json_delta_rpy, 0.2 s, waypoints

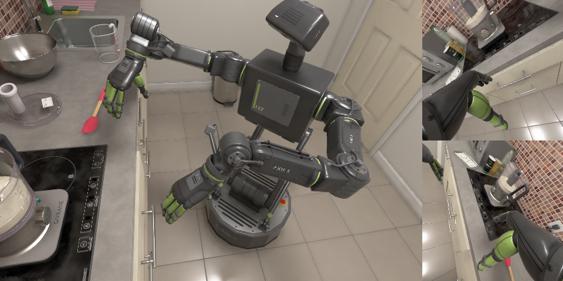R 480 -315 1087, 0 0 -100, 100 0 0, 96, tips 15 -12 123, 21 106 124, 4 106 125, -13 107 122, -28 104 102. L 590 -10 976, 0 1 -100, -83 56 1, 96, tips 15 12 123, 21 -106 124, 4 -106 125, -13 -107 122, -28 -104 102. Camera 856 201 1585, -59 -35 -73, -57 82 7

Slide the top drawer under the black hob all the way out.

{"right": {"position": {"x": -0.2, "y": 0.0, "z": 0.0}}, "left": {"position": {"x": 6.9, "y": -26.0, "z": -48.2}, "rotation": {"roll": 0.0, "pitch": -0.4, "yaw": -7.5}}}
